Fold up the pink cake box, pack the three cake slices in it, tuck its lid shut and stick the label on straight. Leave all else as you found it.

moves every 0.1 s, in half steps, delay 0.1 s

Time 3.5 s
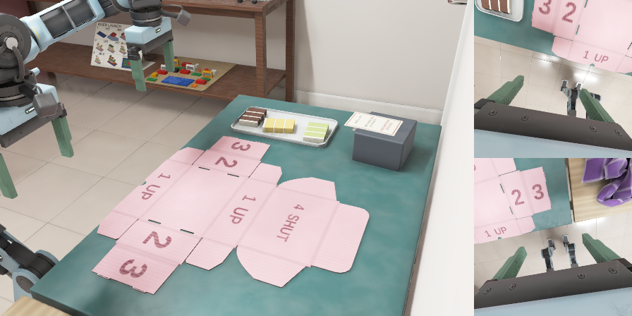C533 R417594399501600500457500410110e365553344 L449598496500600500458500409110e414563562

hold
B501501500
B502505500
B503509500
B505514499
B508518499
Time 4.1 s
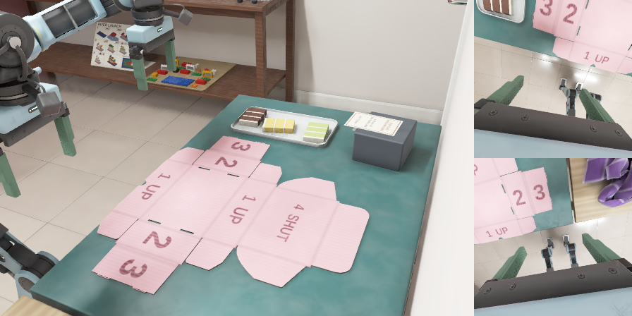C533 R419594400501600500457500410110e366553346 L450598497500600500458500409110e415563563

B509522499
B510525499
B512529499
B513532499
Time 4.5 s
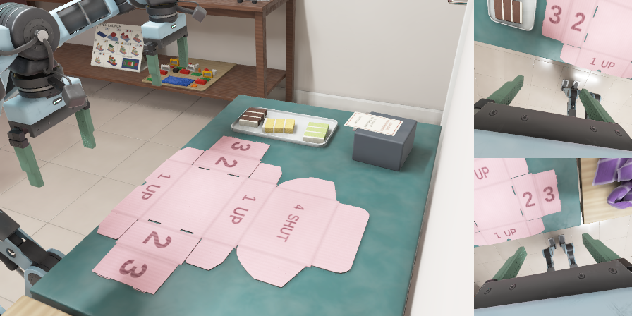C533 R425594405501600500457500410110e373553352 L456598503500600500458500409110e423563570

B514534499
B515535499
B515536499
B515536498
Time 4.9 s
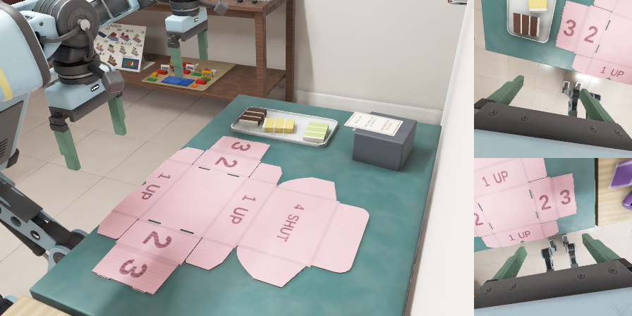C533 R438594417501600500457500410110e385553363 L470598514500600500458500409110e435563580

B515537498
B515537499
B514535499
B513533499
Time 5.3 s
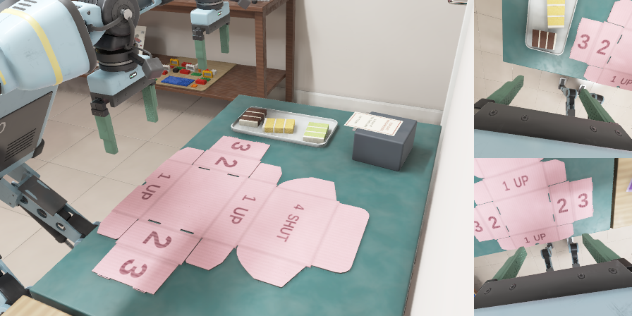C533 R451594428501600500456500410110e397553374 L483598525500600500457500410110e449563591

B513531499
B512528499
B510525499
B509521499
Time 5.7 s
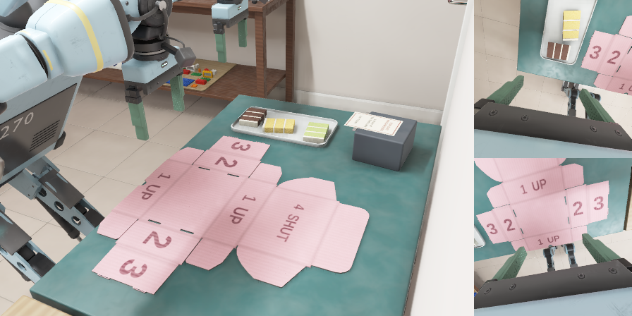C533 R462594438500600499456500410110e408553384 L494598535500600500457500410110e460563601

B507517499
B505514499
B504510500
hold
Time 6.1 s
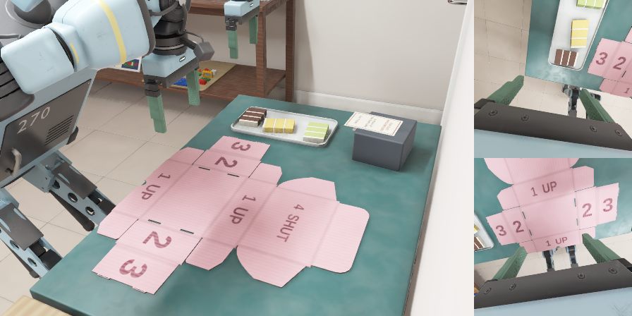C533 R468594443500600499456500410110e414553390 L501598540500600500457500410110e467563607

hold
hold
hold
hold
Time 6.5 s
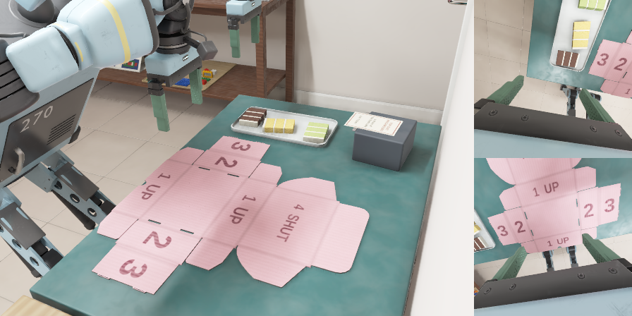C533 R469594444501600500456500410110e415553391 L502598541500600500457500410110e468563607

hold
hold
R500502498500500500460 L499502496500500500460
R503510485500500500460 L503510477500500500460
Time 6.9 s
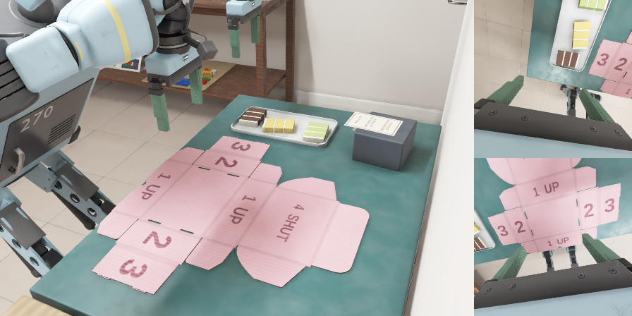C533 R469594444501600500456500410110e415553391 L502598541500600500457500410110e468563607

R505520466502500500460 L508518451500500500460
R507536441502500500460 L511528418498500500460
R507548423502500500467 L512538397498500500462
R510552414504500499500 L514542388498500500500e549482415
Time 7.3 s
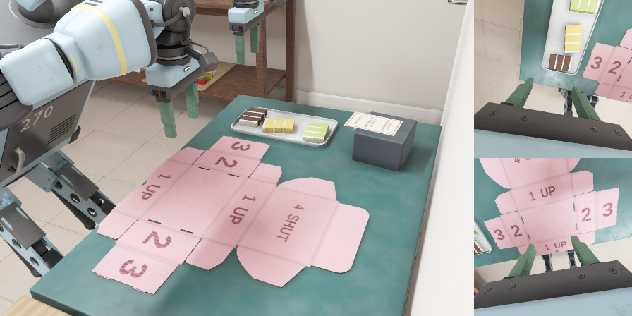C533 R470599437501600500456501410063e413556386 L503602531500600499457499410067e473562600

R509552412 L514542386e546486410
R509554412502500498500 L514540386496500501500e541492407
R510554414503500497500 L514542386
R510554414 L514542388
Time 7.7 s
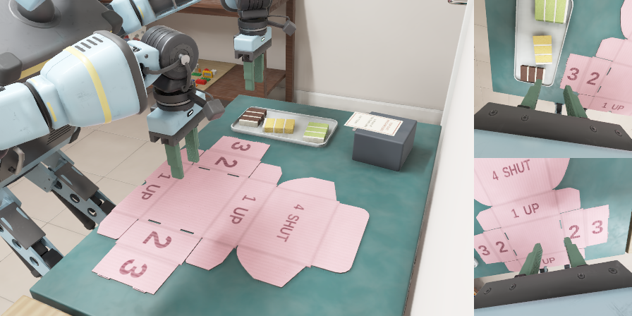C533 R472610418502600502456503410044e406565376 L505611506498600498456497410044e483559581

R510554414502500500500e476528477 L514542386496500499500
R510558426502500500500e480526482 L514542388
R510562443 L515544392
R511568465500500498500 L516556415498502498500
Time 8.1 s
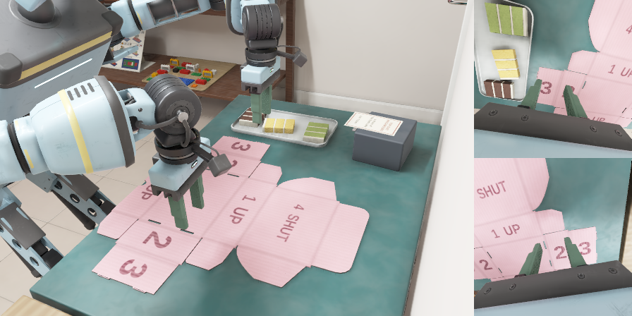C533 R474623400502600505456505410044e401572371 L508621481497600496456496410044e489562558

R511568483 L516572443e502532444
R507554496 L514572472
R504538499500500500500 L510560490
R500528500 L506546499
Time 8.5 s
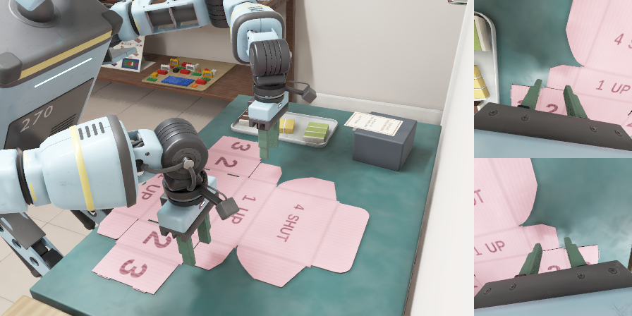C533 R476637395503600505456506410044e401579370 L511635467497600496456495410044e490569543

R500522500 L502532502
R500516500 L500520500
R500512500 L500514500
hold
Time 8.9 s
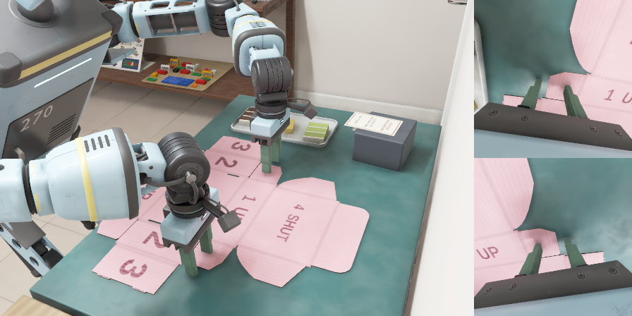C533 R476642395502600505456506410044e401581371 L511643467498600495456495410044e491573542

hold
R503506503 L495506497498498500500
R504506507 L491510496
R506506507 L491510496
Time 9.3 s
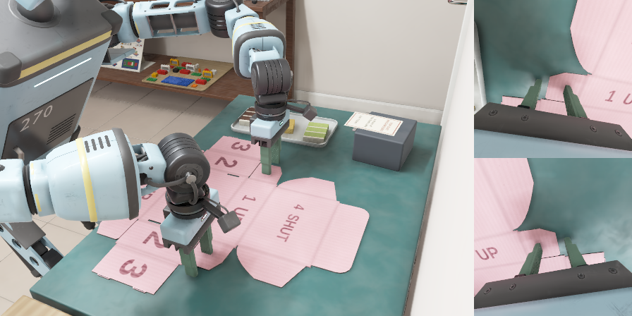C533 R476642395503600505456505410045e401582371 L511644467498600494456494410043e491574542

R503506505
hold
hold
R510504516 L488506484
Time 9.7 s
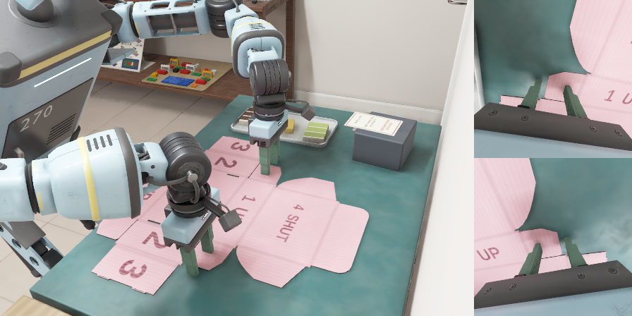C533 R476642395502600504456505411045e402582371 L510644466498600494457494410044e491574543

R516502527e517496513 L484504473
R511502522 L489504478
hold
L493504487
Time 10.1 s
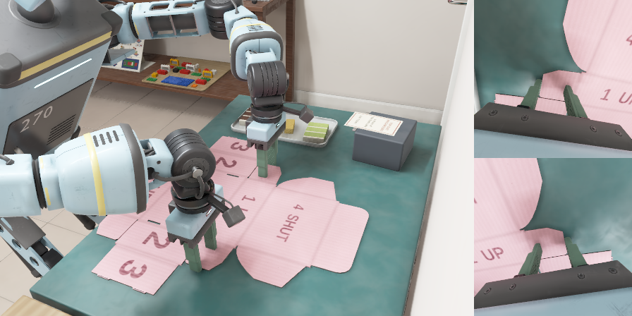C533 R478642397502600504455504411046e404581373 L509644464498600495457495410044e490574540

hold
R507502513
R506502511 L494504489
R504500509 L494502491
R504492509 L494494491
R505480511503498497500 L494482489497500503500e498488500
R508458519509498496500 L490460484491500504500e499482504
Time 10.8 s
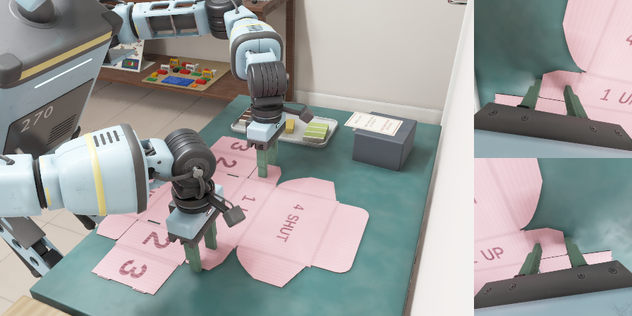C533 R478642397502600504455504411046e403581372 L509644464498600495457495410045e490574540

R514442528519498492500 L486444472483502508500e498478511
R523440548531498485500 L475442452469502515500
R531452565544500478500 L467454434456502522500
R539482582556498473500 L457484417442502527500
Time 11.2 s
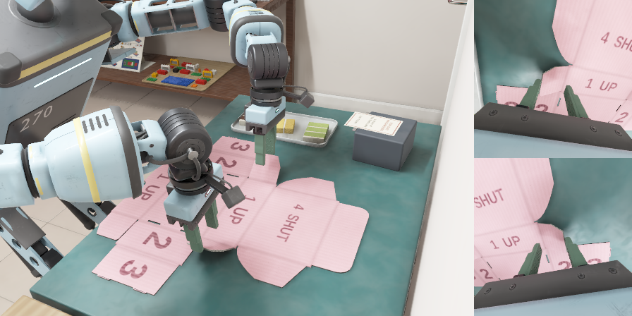C533 R480630401507599515456516412046e402578372 L507632461493599485458483411046e490570543

R541518585561498472500e488564492 L456520413439502530500
R534554568553500478500 L464560428451502527500
R524574546540500485500 L477580450464502522500
R515534531526500486500 L487536468474500512500
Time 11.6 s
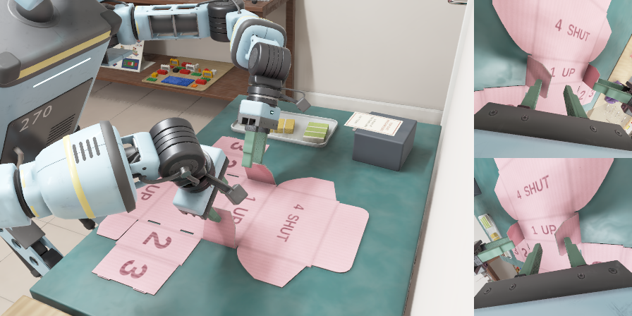C533 R487630417524583550463555425044e399588370 L499632445476583450464444425044e491582546

R504520518513500493500 L491520488487500505500
R500498502500500500500 L498498500500500498500
R495478489487500507500 L506478511513500493500e503462495
R488454472467500516500 L514454526531500485500e502424481
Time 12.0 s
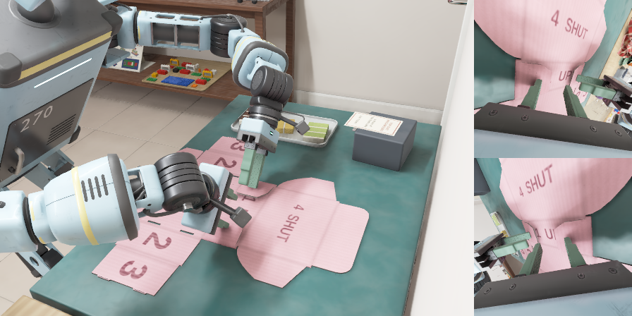C533 R489634421528576559467565432044e399594371 L498636441472576441467435432044e491589547

R477440462452500523500 L515438542548498477500
R461444462446500526500 L506444556554498474500
R439464466450500525500 L489462570552500476500
R415482476461500519500e476450485 L465484583541500483500
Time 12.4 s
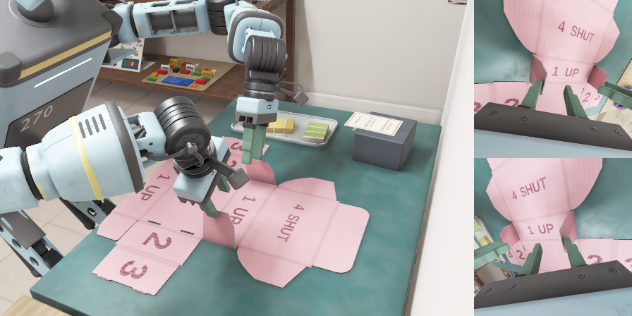C533 R484623414515594532459535416044e403579372 L500625449485593467460464416044e490571542

R392498485472500514500e450466468 L445500592530498487500e496458548
R383512497480500511500e441486464 L430514593521500491500e497470560
R384520505485498507500e439498466 L425522586515500495500e496482558
R389534516e440506468 L417536578e500502553
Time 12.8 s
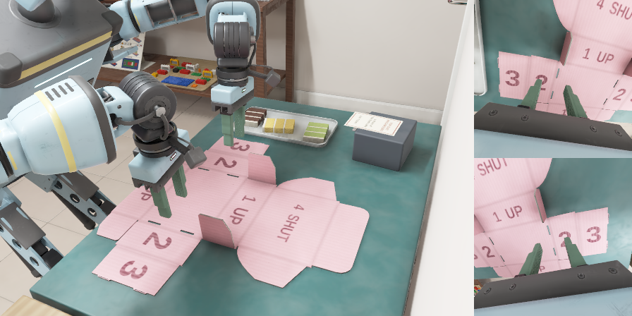C533 R462622410505600508456510411044e394571366 L489624468496599490457489410044e489561551

R395542525498500502500 L412544566e499508549
R404552527 L421554558
R419558524 L435560547
R450554515502500502500 L459556529502500500500
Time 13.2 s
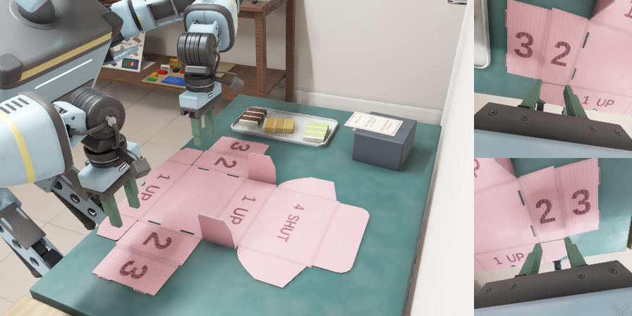C533 R439631415503600505456506410044e381575360 L471633484497600494457493410044e489563561

R479548507 L481548515
R494536501 L495534503
R498520502 L498520498
R506508511 L495512487
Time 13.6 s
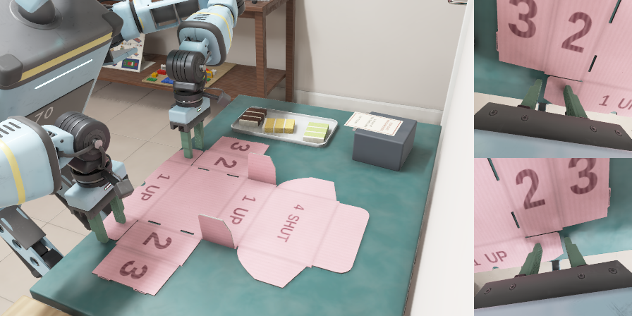C533 R432641417503600505456506410044e378580359 L465643488498600494457494410043e490568562

R511502522e527494510 L491510477
R510500516 L492512481
hold
R506500511
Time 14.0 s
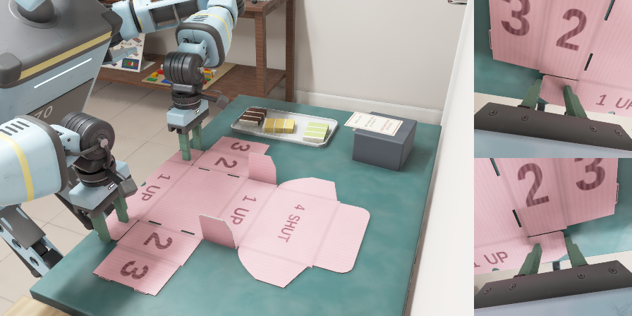C533 R433642419502600504456505410046e381579360 L464643486498600495457495410044e490568559

hold
L495510489
R509500514 L495510485
R510500516 L492510483
hold
